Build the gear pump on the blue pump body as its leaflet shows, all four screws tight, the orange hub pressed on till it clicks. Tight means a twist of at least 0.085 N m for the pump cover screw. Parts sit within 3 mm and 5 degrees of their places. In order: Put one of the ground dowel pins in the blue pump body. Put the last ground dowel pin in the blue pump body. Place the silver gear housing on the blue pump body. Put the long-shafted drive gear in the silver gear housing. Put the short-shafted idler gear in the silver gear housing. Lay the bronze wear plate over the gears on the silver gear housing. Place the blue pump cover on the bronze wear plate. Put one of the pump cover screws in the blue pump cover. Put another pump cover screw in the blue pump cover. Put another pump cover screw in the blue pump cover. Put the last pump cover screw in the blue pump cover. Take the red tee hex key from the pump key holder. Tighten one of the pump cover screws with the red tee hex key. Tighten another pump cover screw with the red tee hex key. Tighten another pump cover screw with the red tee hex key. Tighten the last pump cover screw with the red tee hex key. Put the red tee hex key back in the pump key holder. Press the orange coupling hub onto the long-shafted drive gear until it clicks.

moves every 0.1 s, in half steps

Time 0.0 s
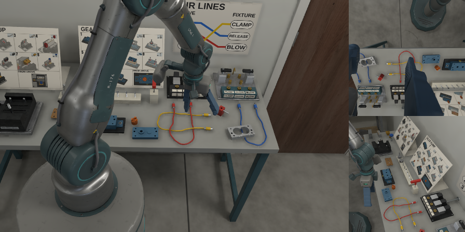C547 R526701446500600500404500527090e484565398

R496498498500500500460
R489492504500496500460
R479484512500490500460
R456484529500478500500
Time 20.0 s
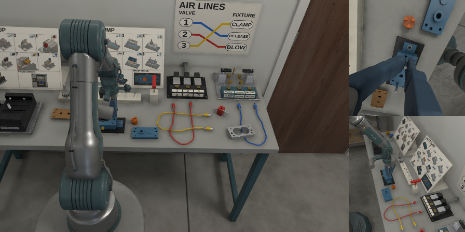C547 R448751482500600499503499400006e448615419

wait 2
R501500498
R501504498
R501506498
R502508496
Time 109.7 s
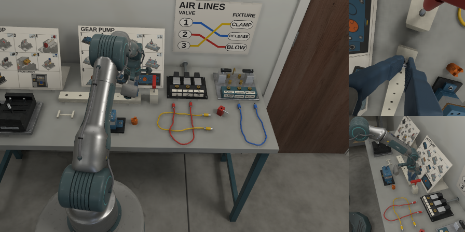C547 R467758523500600500503500400008e458641444

R499466497
R499460497
R499454497
R497440492
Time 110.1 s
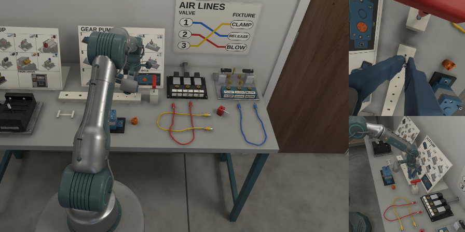C547 R467750523500600500503500400008e458637441

R493430483
R480432459
R467444436
R457464420
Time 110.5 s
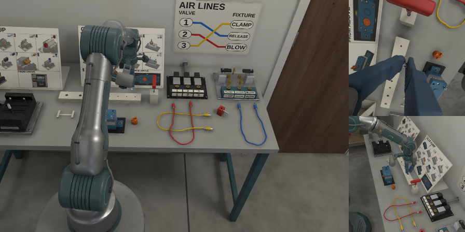C547 R463737515500600501503501400008e456626432

R454484412
R454496410
R453498411
R454500412
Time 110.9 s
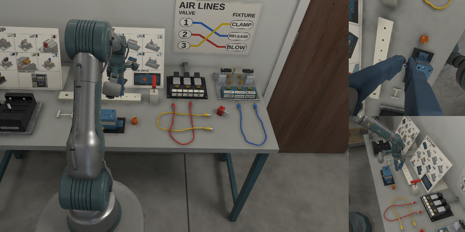C547 R453736497500600501503501400009e451615420

R457502420
R471512445
R487522473
R498518490
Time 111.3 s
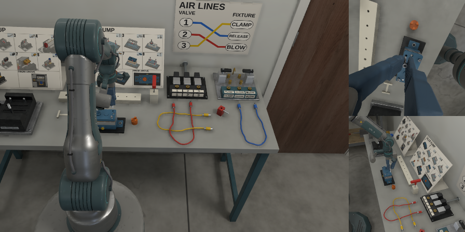C547 R446739485500600500503500400009e448611414

R500506496500502500500
hold
hold
hold
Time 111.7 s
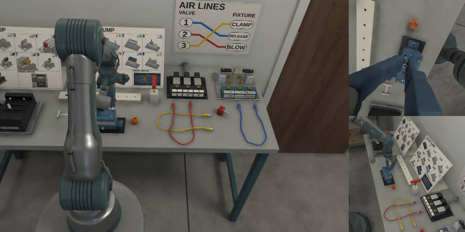C547 R446740485500600500502500400009e448611414

R501500498
R501504498
R501506498
R501508498
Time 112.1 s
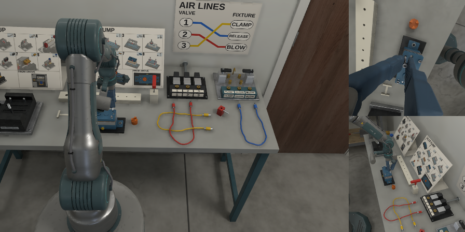C547 R446741485500600500502500400009e448612415

R499510497
R500510496
R502508496
R501508498
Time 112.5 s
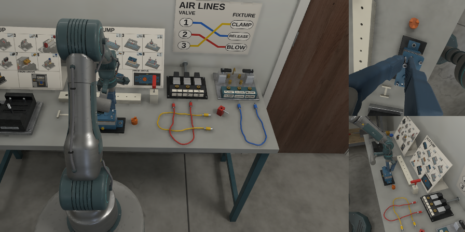C547 R446744485500600500502500400009e448613416

R501508498
R501508498
R502508496
R502508496
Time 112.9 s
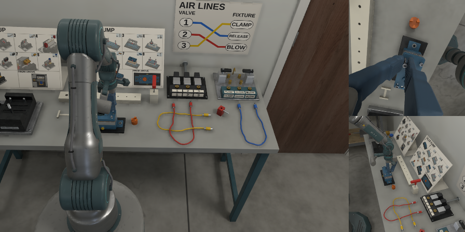C547 R446746485500600500502500400009e448613418

R501508498
R501510498
R501510498
R499508497
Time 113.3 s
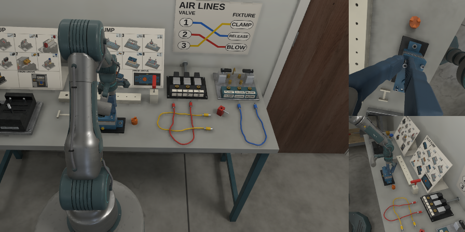C547 R446748485500600500502500400009e448615419

hold
hold
hold
R502498496499500502514
R502498496499500502507
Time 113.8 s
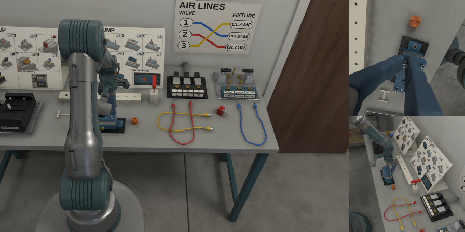C547 R446749485500600500502500400008e448615420

hold
hold
hold
hold
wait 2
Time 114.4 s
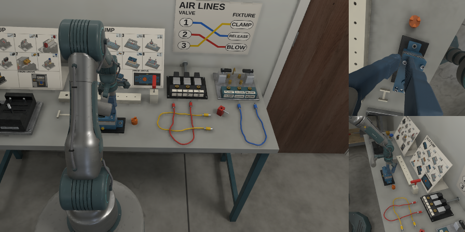C547 R446749485500600500502500400016e448615420

R501486498
R501474498
R502464496
R501458498500500500514
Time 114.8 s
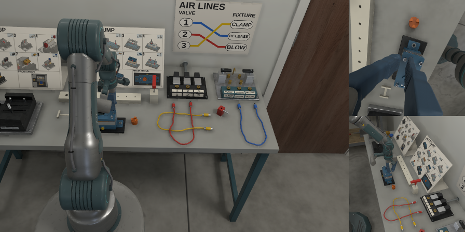C547 R446744485500600500502500400016e448613417

R507442504498506499500
R516426513500516500500
R536428531500538500500
R555444550500558500500
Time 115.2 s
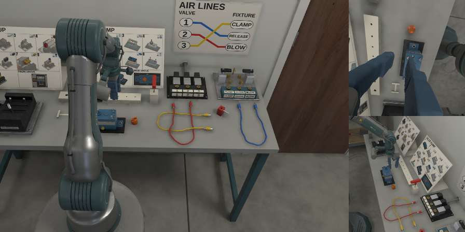C547 R451730490500600500482500402030e449610412

R568470565500572500500
R574490571501580498500
R576498572501582498500
R576498572501582498500
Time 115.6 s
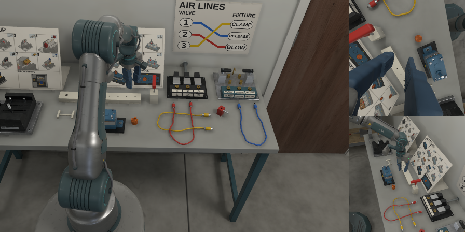C547 R467727505500600499431499428030e456616421

R576498572501580498500
R576498572503580499500
R575500569503580499500
R569504564501574498500
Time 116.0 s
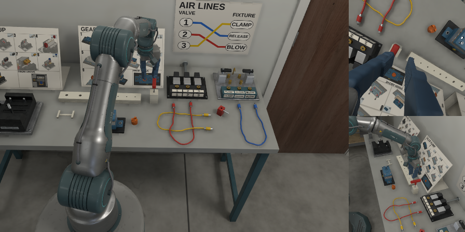C547 R483727520499600499402499479030e464627432

R546516543501550498500
R523524521504524497500
R506516505504508497500
hold
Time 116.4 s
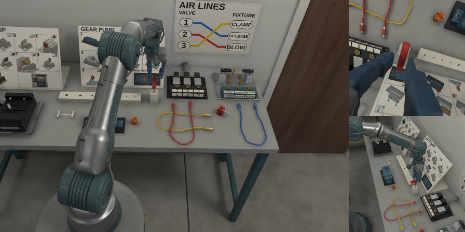C547 R488731525500600499400500497030e467634438

hold
hold
R500508496500500500500
R500522496
R502532496
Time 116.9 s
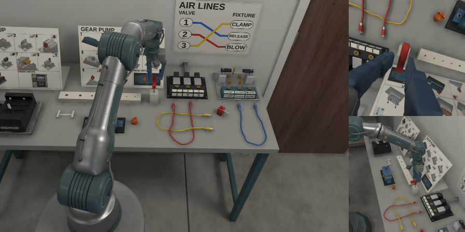C547 R488734525500600499400500497030e467635438

R501532498
R502526496
R504518497
hold
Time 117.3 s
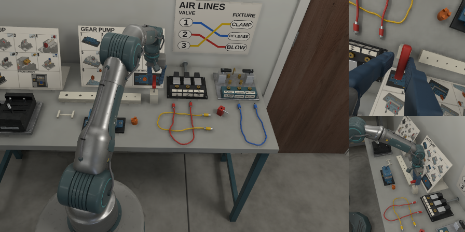C547 R488740525500600499400500497030e468637440

hold
R499496497502500501470
R499498497
hold
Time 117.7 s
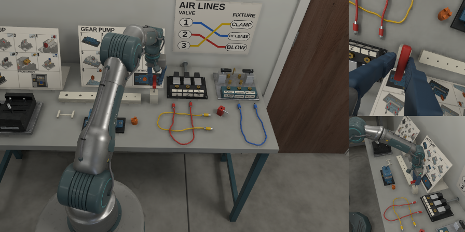C547 R489740525500600500400500497017e468637440

hold
hold
hold
R501486498
R501474498
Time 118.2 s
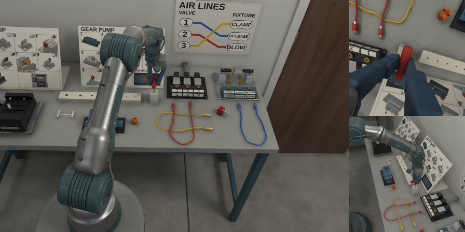C547 R488740525500600500400500497017e468637440

R501460498
R501454498
R501446498
R501440498
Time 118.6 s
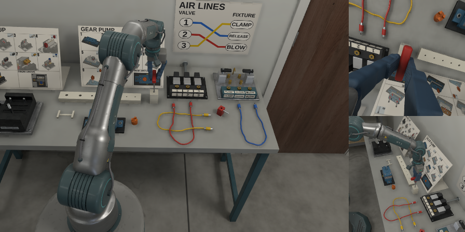C547 R489731525500600500400500497017e468634437

R501440498
R497446496501498498500
R482442487500484500500
R464438473500466500500
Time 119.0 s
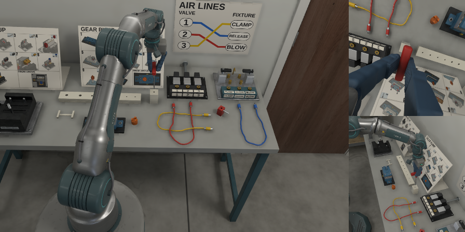C547 R488721524500600501400500495017e466629434

R441454457500444500500
R420480446498424499500
R412496440497416501500
R410498439497414501500
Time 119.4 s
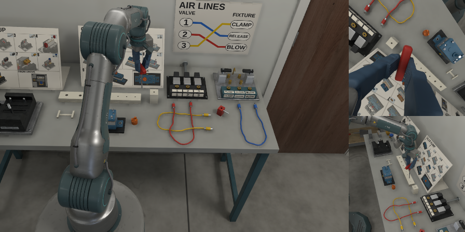C547 R474713516501600501413501451017e459619424

R412496438499414502500
R412496438499414502500
R412496438497416501500
R412498440497416501500
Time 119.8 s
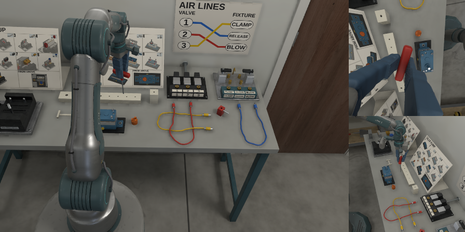C547 R453713501500600500466501406017e450611414

R412498440499414502500
R414496439499414502500
R414496439499416502500
R420500444497422501500
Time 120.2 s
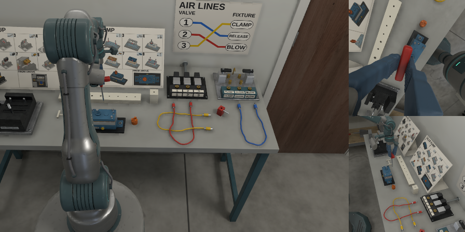C547 R434713489500600500529500404017e444606405

R445514459500444500500
R471524477499470502500
R492516489499488502500
R499504497
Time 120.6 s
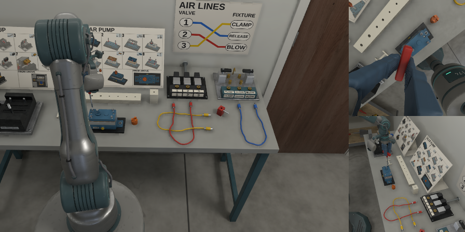C547 R426717484500600500555500416017e441605403

hold
hold
R499506497
R499514497
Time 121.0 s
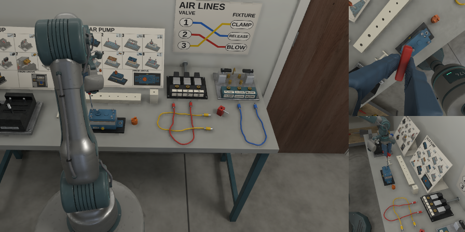C547 R425719484500600500555500416017e441605403

R499516497
R501510498
R502506496
hold
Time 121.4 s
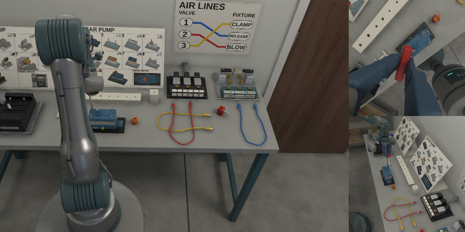C547 R425720484500600500555500416017e440606404

hold
R501500498
R502494496
R502492496
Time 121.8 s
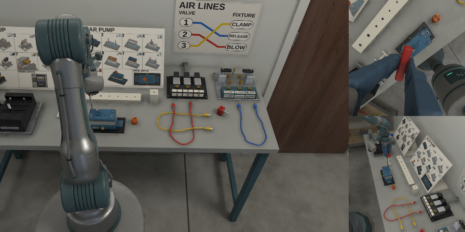C547 R425720484500600500555500416017e441606404

R503494495
R503500495
R502504496
R501504498
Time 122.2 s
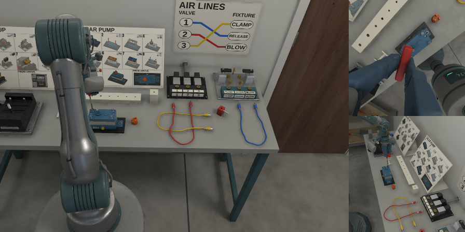C547 R425720483500600500555500416017e441606404

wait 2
R501498498
R501494498
R503492499
R503494499
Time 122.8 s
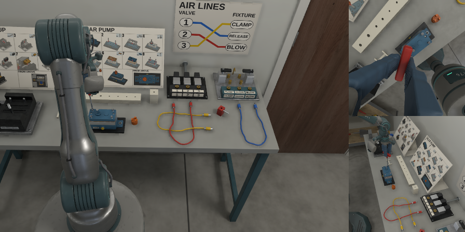C547 R426719484500600500555500416017e441606404

R503500499
R501506498
hold
hold
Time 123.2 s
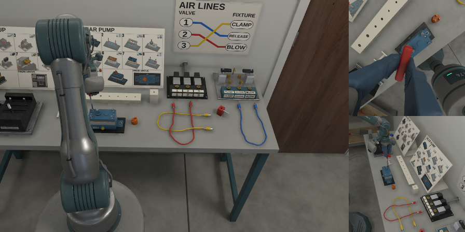C547 R426720484500600499555499416017e440606405

hold
R499498497502522501500
R497498496502550501500
R496498496502578501500
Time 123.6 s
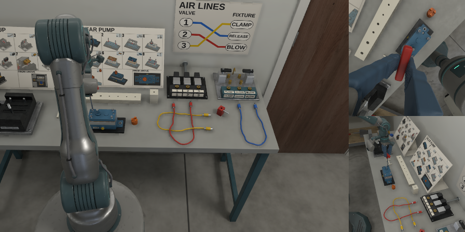C547 R425721484501600500532499405017e440606404

R495498497502598501500
R494498499502608501500
R493498501502610501500
R495498502502610501500
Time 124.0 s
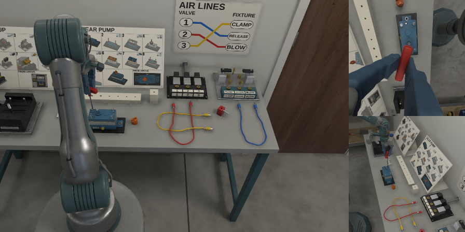C547 R423721484501600499455500411017e440606405

R496498504502610501500
R497498505502610501500
R499498506502610501500
R500498504503610499500
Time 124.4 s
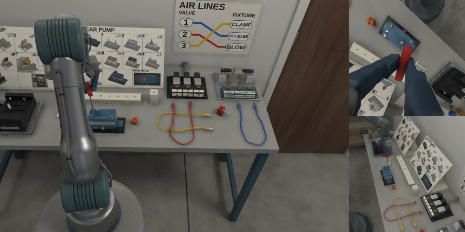C547 R422721485499600499404499472017e439607406

R502498505503610499500
R504498506501610498500
R506498505501610498500
R507498504501610498500
